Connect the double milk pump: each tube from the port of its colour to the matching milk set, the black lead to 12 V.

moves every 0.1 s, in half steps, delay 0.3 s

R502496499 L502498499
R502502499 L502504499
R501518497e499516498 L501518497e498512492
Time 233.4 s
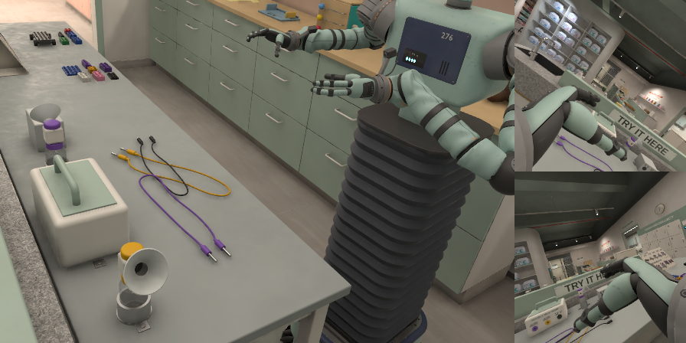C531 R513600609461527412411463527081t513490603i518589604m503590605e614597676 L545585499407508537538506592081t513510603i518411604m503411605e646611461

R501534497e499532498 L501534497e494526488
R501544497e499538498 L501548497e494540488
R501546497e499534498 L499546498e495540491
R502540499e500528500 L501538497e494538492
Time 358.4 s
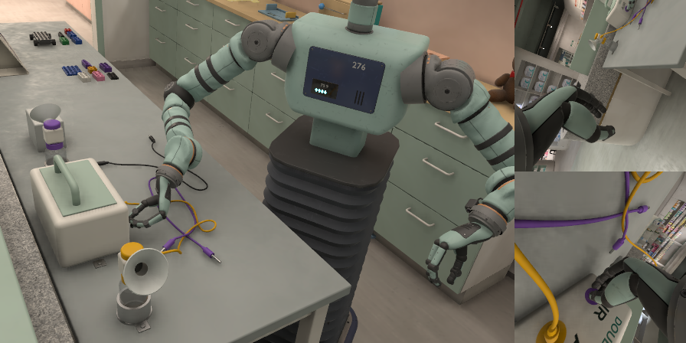C531 R446667462418538458554531422012t512527605i518552605m503551605e455632569 L601641408493594467593517531026t513480604i518442605m503441605e673626477

R528496519
R523498520
R513498512
R505498504
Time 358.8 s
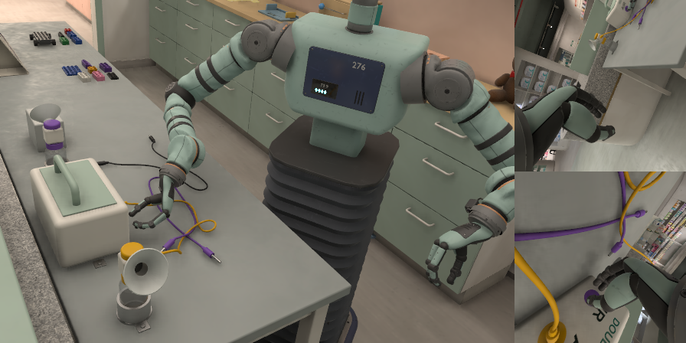C531 R449667464418538458554531422019t512524605i518555606m503555605e456633570 L601641408494594467593517531026t513480604i518442605m503441605e673626477

hold
hold
hold
hold
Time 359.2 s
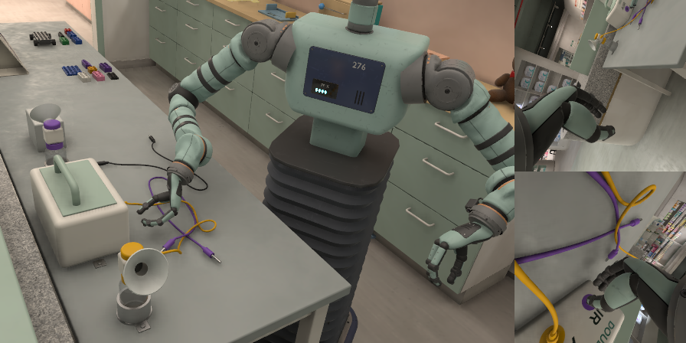C531 R452667466418538458554531422019t512523605i518555606m503555605e458634572 L601641408493594467593517531026t513480604i518442605m503441605e673626477

hold
R500496500
R501496497499498498500
hold
hold
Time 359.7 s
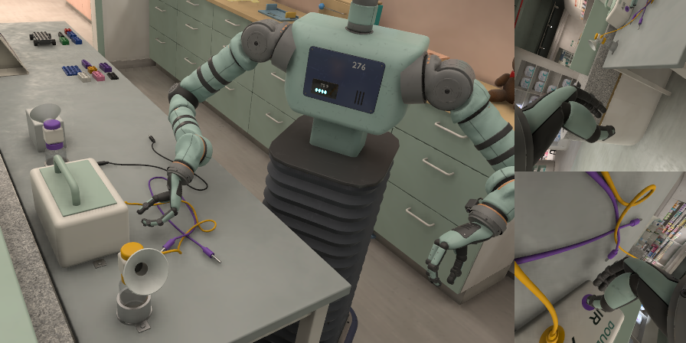C531 R452667466418538458554531422019t512523605i518555606m503555605e458634572 L601641408493594467593517531026t513480604i518442605m503441605e673626477

hold
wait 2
Rt501511499i500491500m500485496
Rm501484494
hold
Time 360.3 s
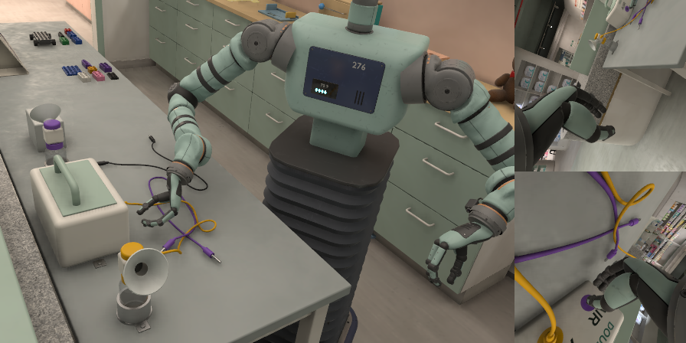C531 R452667466418539457555531422019t512523605i518555606m503555605e457634572 L601641408493594467593517531026t513480604i518442605m503441605e673626477

hold
Rm500498499
hold
hold
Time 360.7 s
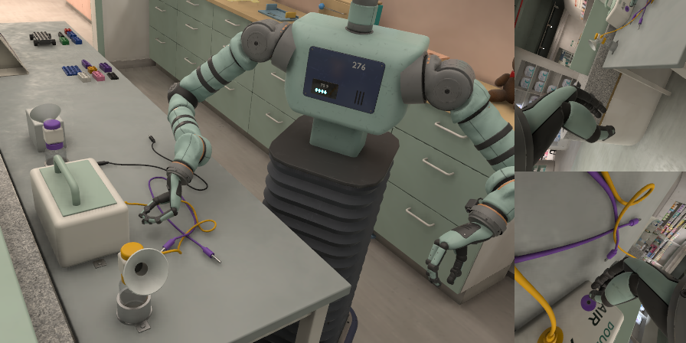C531 R452667466418539457555531422000t513534604i518546606m504540600e457634572 L601641408493594467593517531026t513480604i518442605m503441605e673626477

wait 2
R494498496
R487498493
R484498490
R484498490
R486498494
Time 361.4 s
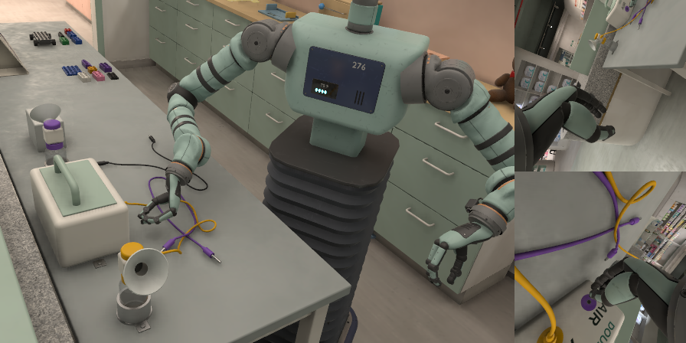C531 R451667465418539457555531422000t513534604i518546606m504540600e457634571 L601641408493594467593517531026t513480604i518442605m503441605e673626477

R488498495
R490498494
R491498496
R495496498
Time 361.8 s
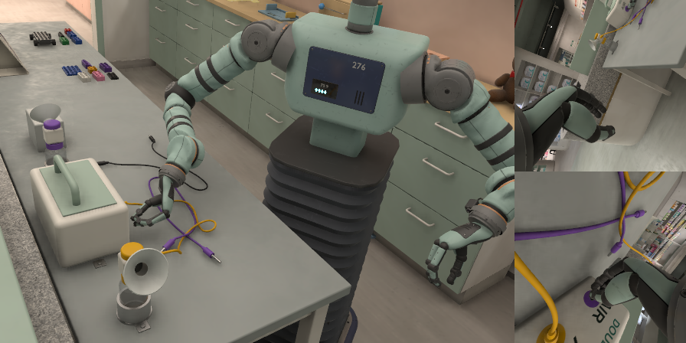C531 R448667463418539457555531422000t513534604i518546606m504540600e456632570 L601641408494594467593517531026t513480604i518442605m503441605e673626477

hold
hold
hold
R501498502
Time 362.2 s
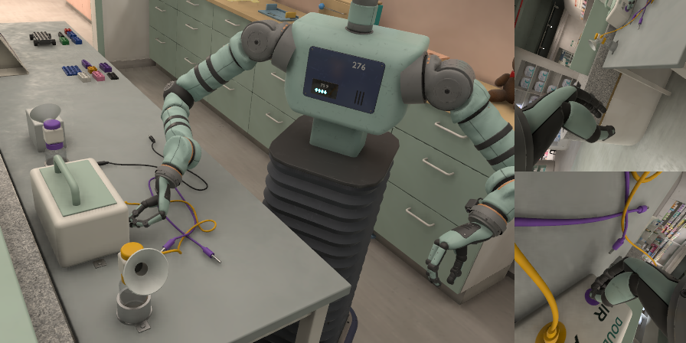C531 R446667462418539457555531422000t513534604i518546606m504540600e455632568 L601641408494594467593517531026t513480604i518442605m503441605e673626477

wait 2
R501496502t499495501i500504500m499510506
Rt499490501i500509500m499516506
R499496503t499487501i500512500m499518505
R502494504t500490500m500511501
R511482508
R521468514
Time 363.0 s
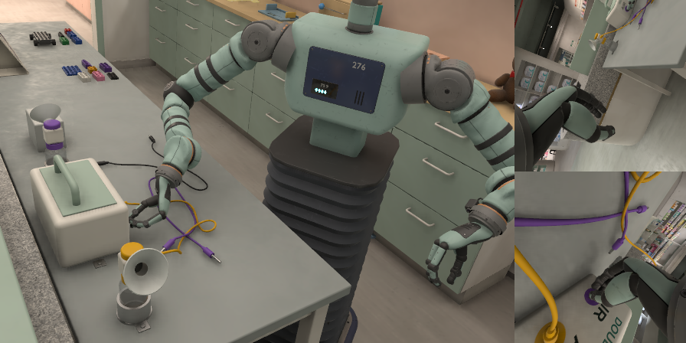C531 R446667462418539457555531422010t513528605i518551605m503550605e455632568 L601641408494594467593517531026t513480604i518442605m503441605e673626477

R531460518501500497500
R540458520504498494500
R555458528507496487500
R569456530510494479500
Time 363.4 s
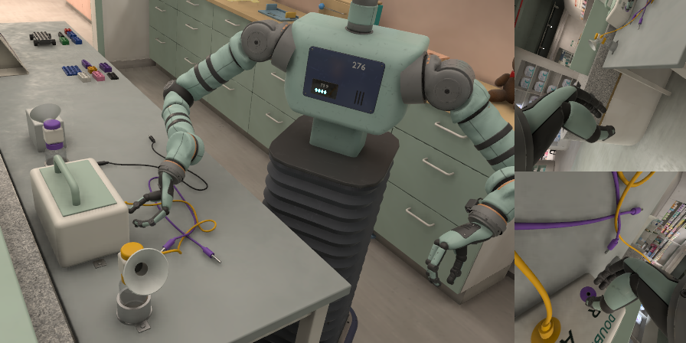C531 R449664463418539457555531422025t513521605i518558606m503558605e454631570 L601641408494594467593517531026t513480604i518442605m503441605e673626477

R565464518513492473500
R555474501516490469500
R537488479515488468500
R522500464517488467500
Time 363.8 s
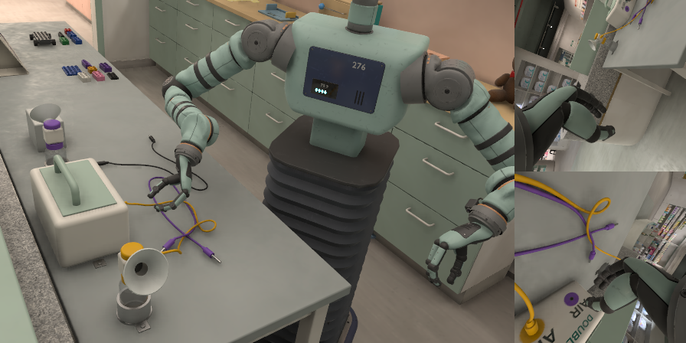C531 R462654469426551457562528426025t513520605i518558606m504558605e452628570 L601641408493594467593517531026t513480604i518442605m503441605e673626477

R515504459517488467500
R515502459517488467500
R514502461517488467500
R514504461515488468500
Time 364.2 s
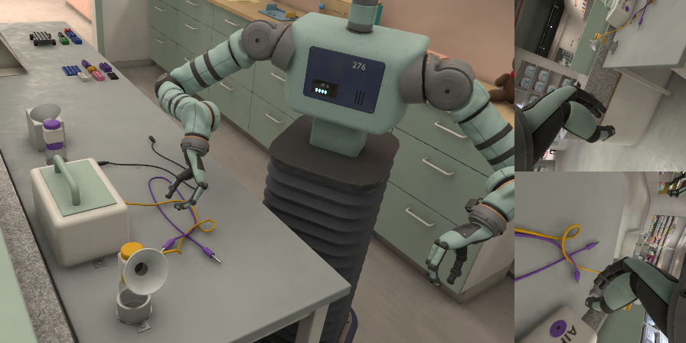C531 R470654464444572459573521435025t513520605i518558606m504558605e448624560 L601641408494594467593517531026t513480604i518442605m503441605e673626477

R514502461513490469500
R512502467512492471500
R510502475511492478500
R507500483508494485500
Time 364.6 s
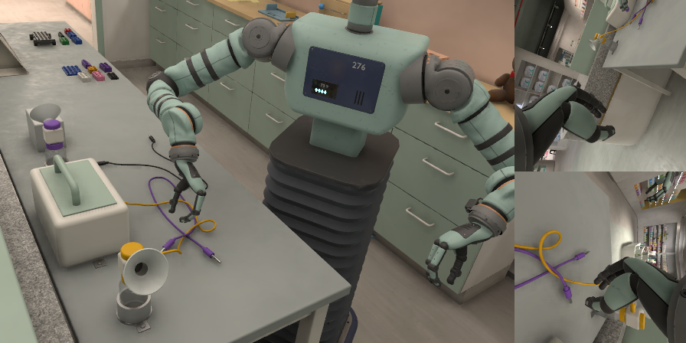C531 R474655455467588465582509444025t513520605i518558606m504558605e446620548 L601641408494594467593517531026t513480604i518442605m503441605e673626478

hold
hold
R501498502
hold
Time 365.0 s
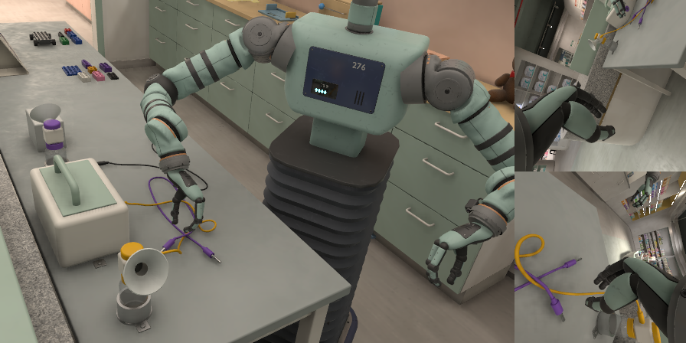C531 R476656449482594471585501448025t513520605i518558606m504558605e447619543 L601641408494594467593517531026t513480604i518442605m503441605e673626478

hold
hold
hold
R497500504508500498500t500504500i500497500m500499500
R493504504516502496500t501512497i500492498m500497499
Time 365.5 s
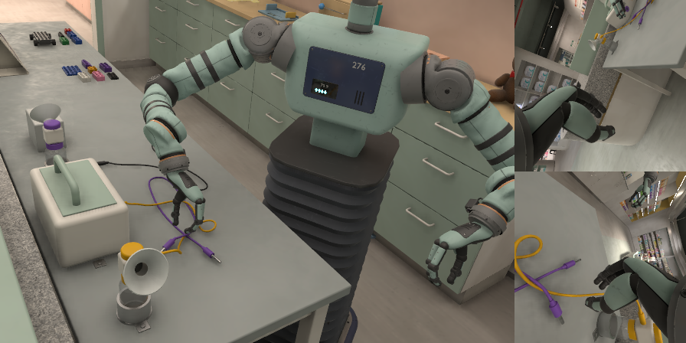C531 R477657449482594471585500448025t513520605i518558606m504558605e447620542 L601641408494594467593517531026t513480604i518442605m503441605e673626478

R487508502524502494500t500505499i500497499m500499500
R486512503530502494500t500499500i500501500m500499500
R484514504532504493500i500503501
R483514502534504492500
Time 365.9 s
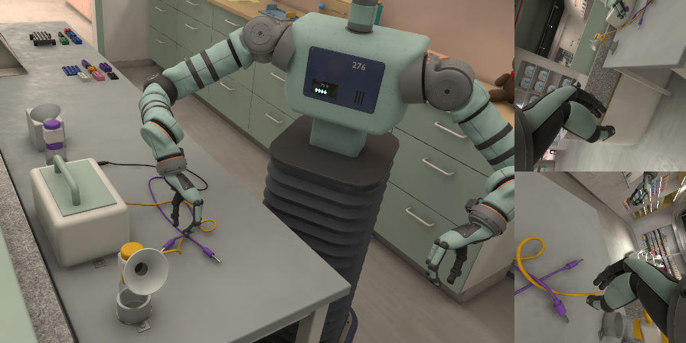C531 R476658450484596479585503448016t513527604i518554605m504557605e447618541 L601641408494594467593517531026t513480604i518442605m503441605e673626478

R481514503537504493500
R482516505537504493500
R484516504535502493500t500499500
R486514503530502494500
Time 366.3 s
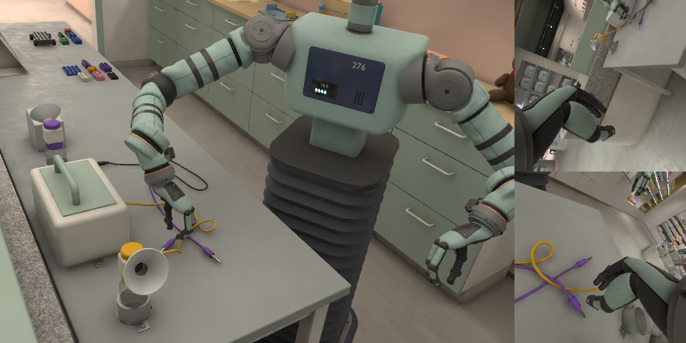C531 R471662451491599508584512447020t513523604i518556605m504556605e448613529 L601641408494594467593517531026t513480604i518442605m503441605e673626478

R490516503522502495500
R496518505515502499500
R498520505
R501522506
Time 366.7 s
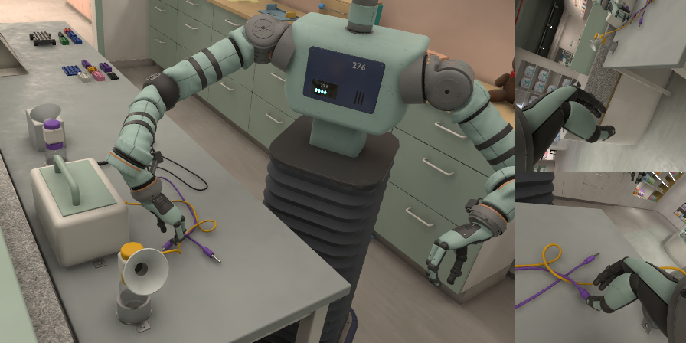C531 R469666452496595531584520450021t513523604i518556605m504556605e452611520 L601641408494594467593517531026t513480604i518442605m503441605e673626478

R502524508500500500500
R503522505
R502512504
hold
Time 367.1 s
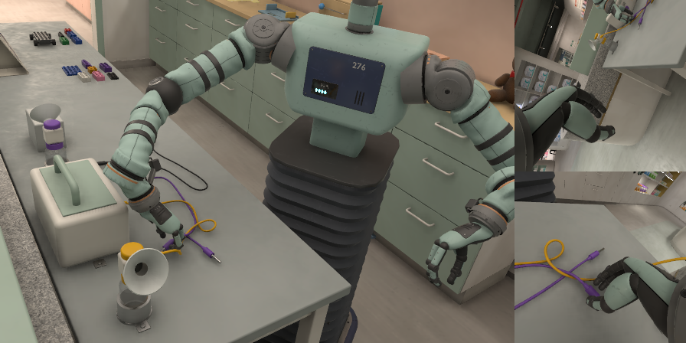C531 R468672453496594534584522450021t513523604i518556605m504556605e454613519 L601641408493594467593517531026t513480604i518442605m503441605e673626478

hold
hold
hold
hold
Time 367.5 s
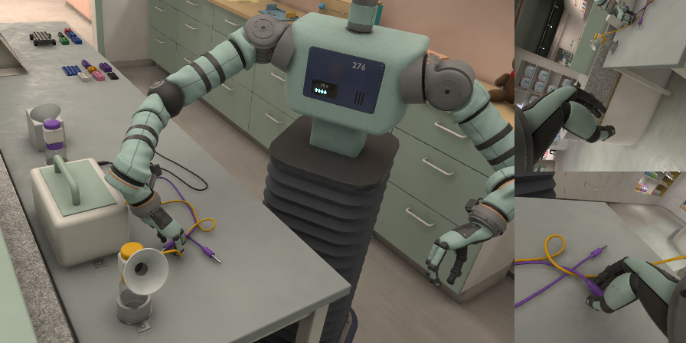C531 R469674453496594534584521450021t513523604i518556605m504556605e454614519 L601641408493594467593517531026t513480604i518442605m503441605e673626478

hold
Rt500504500i500495500m500496500
hold
Rt500504500i500495500m500495500
Rt500504500i500497500m500496500
Rt501508498i500494498m500497499
Rt503529487i499480491m500491496
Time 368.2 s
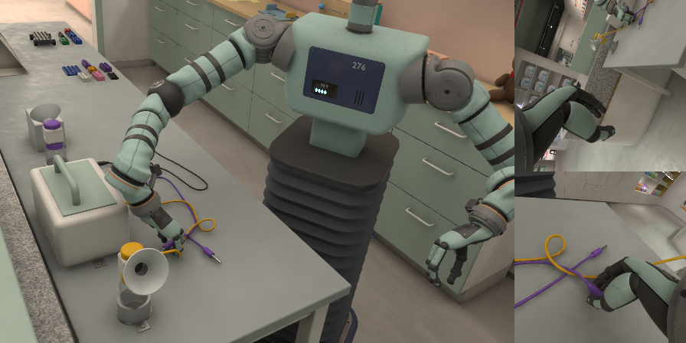C531 R469674453496594534584521450015t513526604i518552605m504553605e454614519 L601641408493594467593517531026t513480604i518442605m503441605e673626478

Rt507543472i498469482m501484492
Rt507541471
Rt506539474i501471484m500486493
Rt505537477i499473485m497487493
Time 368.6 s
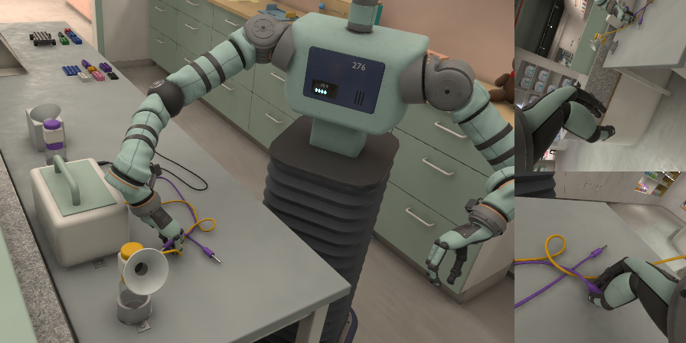C531 R469674453496594534584521450008t513529604i515550605m503550604e454614519 L601641408493594467593517531026t513480604i518442605m503441605e673626478

R501494502498502501500t504533482i498476488m497488494
R502488504496504505500t503527487i498479491m499489496
R503486505494504505500t502520492i499484494m500492497
R503486505494504505500t502515495i498488496m499493498
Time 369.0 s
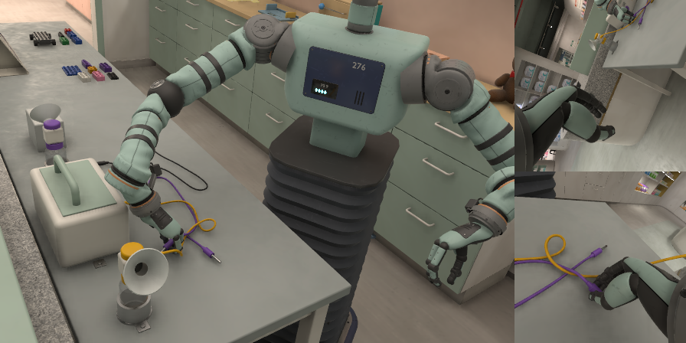C531 R469673453496594534584521449007t513530604i518549605m504550605e454614519 L601641408493594467593517531026t513480604i518442605m503441605e673626478

R501484506494504505500t502512497i498490497m500494498
R501484506494506505500t501510497i499492497m500495498
R499486507495506507500t501508498i500493498m500496499
R496486509493506508500t501507498i500495498m500497499
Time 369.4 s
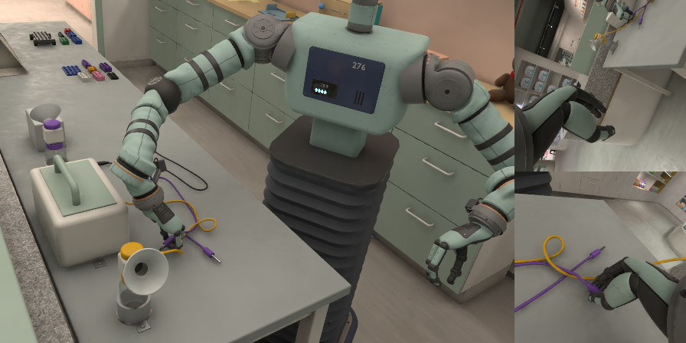C531 R469671453493595530581523446009t512528604i518549606m504550606e452614522 L601641408493594467593517531026t513480604i518442605m503441605e673626478

R494484510493508508500t501506499
R496484509493508508500i500496499m500498499
R496486509490506507500t500505499
R494486510490506507500i499497499
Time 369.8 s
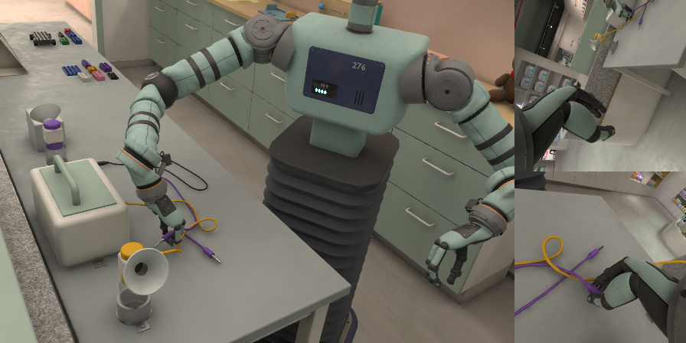C531 R468668455489596526577525441010t512527605i518548606m504550606e449612526 L601641408493594467593517531026t513480604i518442605m503441605e673626478

R496486509493506508500
R496486509493506508500t500505499
R497488508496504505500i500497499
R500494504498502501500
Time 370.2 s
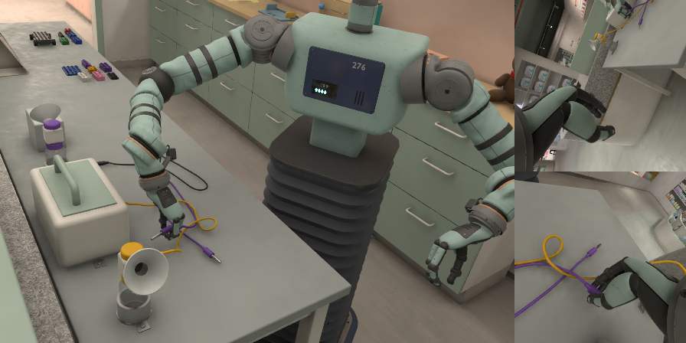C531 R467665456483597520572525435010t512526605i518549606m504550606e445611532 L601641408493594467593517531026t513480604i518442605m503441605e673626478

Rt500505499m500499500
hold
hold
R499496503m500498499
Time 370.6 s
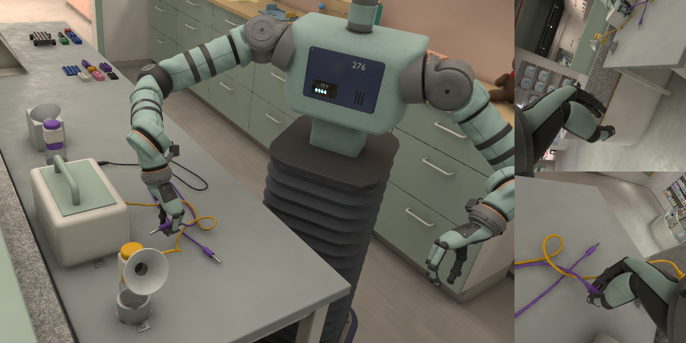C531 R467664457482597518570525433010t512526605i518549606m504550606e444610534 L601641408493594467593517531026t513480604i518442605m503441605e673626478

hold
hold
hold
R494498514501508502500
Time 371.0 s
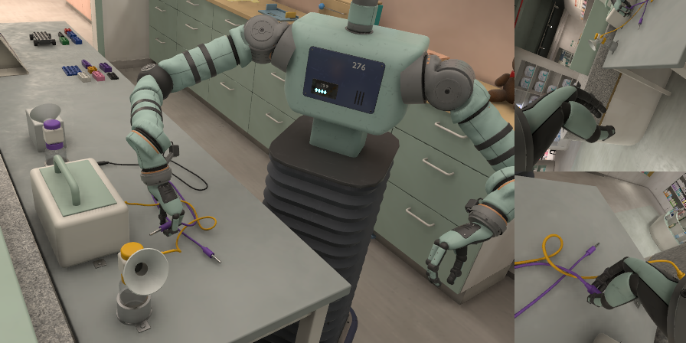C531 R466664457482597518570525433011t512526605i518549606m503550606e444610534 L601641408493594467593517531026t513480604i518442605m503441605e673626478

R489496530504514503500
R485494550504520503500
R482496561505524502500
R473500545505522502500
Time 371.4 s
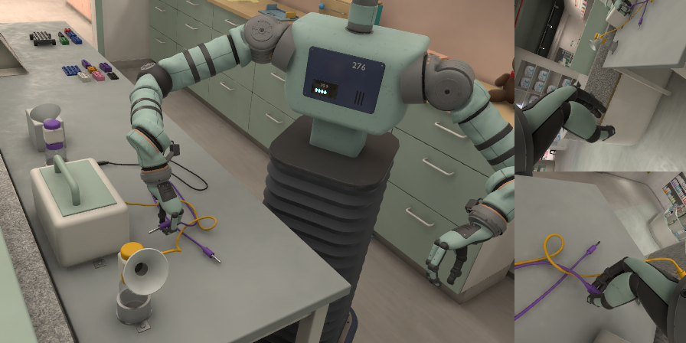C531 R465664460482596520566527430011t512526605i518549606m503550606e443609537 L601641408493594467593517531026t513480604i518442605m503441605e673626478

R463504521504516503500
R463506498503508501500
R470506486
R483502488
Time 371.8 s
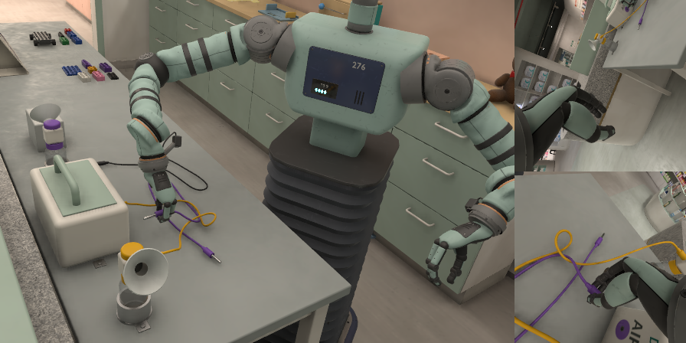C531 R459665469484595526554530421011t512526605i518549606m503550606e440606546 L601641408493594467593517531026t513480604i518442605m503441605e673626478

hold
hold
hold
hold
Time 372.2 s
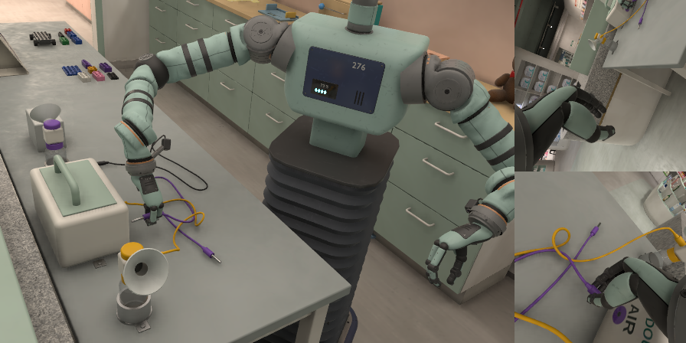C531 R455666467484595527553531421011t512526605i518549606m503550606e440607544 L601641407494594467593517531026t513480604i518442605m503441605e673626478

hold
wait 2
R496498497499498503500
R489498492497498504500
R487498491497498504500
